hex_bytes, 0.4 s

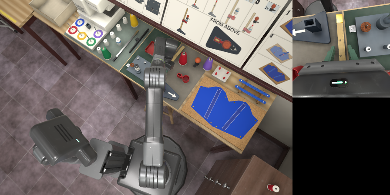R -43 1236 556, -32 86 -40, -78 0 62, 41. Base. Camera 1255, -11 95 30, 99 11 0

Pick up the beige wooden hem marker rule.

7FC80380B800800800EB1800800800
